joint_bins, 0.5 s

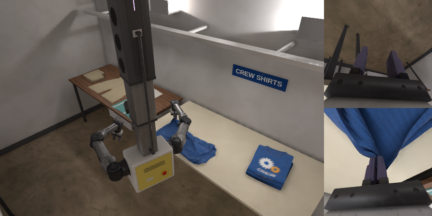R joints 71 46 -55 41 65 -94 12, 621 -577 75, -1 -1 -100, 39 92 -1, 3. L joints 92 8 -108 64 86 -77 11, 657 52 66, 18 16 -97, 70 67 24, 44. Torso joints 253. Base. Camera -1106 402 1529, 75 -36 -55, -47 -88 -7

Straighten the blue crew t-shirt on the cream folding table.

129 118 130 135 120 114 197 0 128 128 128 128 128 128 128 119 128 128 128 128
